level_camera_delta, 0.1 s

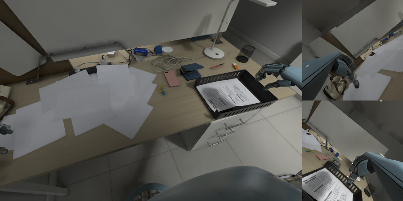R 486 403 408, -16 93 33, -40 -37 84, 32, tips 16 65 127, 25 113 128, 7 113 127, -11 114 122, -27 116 106. L -505 442 165, -5 91 40, 11 41 -91, 48, tips 16 -57 128, 25 -121 127, 6 -121 127, -11 -122 122, -27 -125 106. Camera 1345, 0 79 61, 100 0 0

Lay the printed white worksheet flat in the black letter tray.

done
